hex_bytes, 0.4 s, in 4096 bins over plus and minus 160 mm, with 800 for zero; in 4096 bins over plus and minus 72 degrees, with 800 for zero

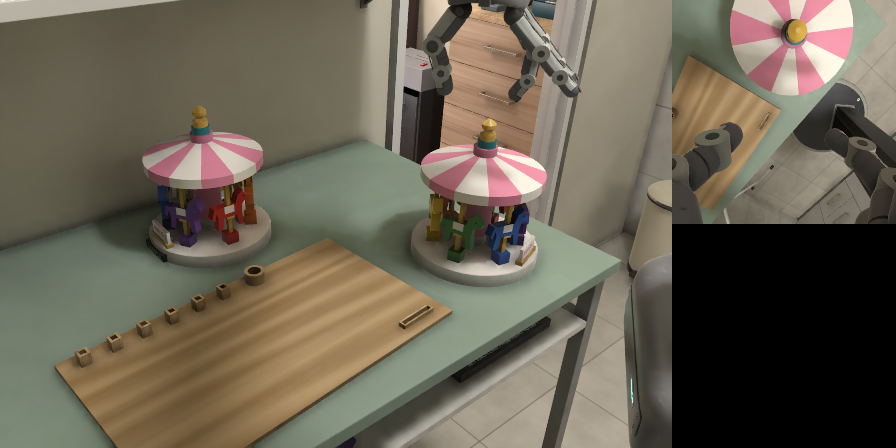R 213 287 910, 3 100 0, 95 -3 -30, 79, tips 0 -52 176, 30 122 160, 0 50 178, -30 124 158. Base. Camera 635, 0 50 87, 100 -1 0

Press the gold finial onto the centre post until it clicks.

6DC7DC8428008008007AF8008008008008008008008008008007F080B800800800
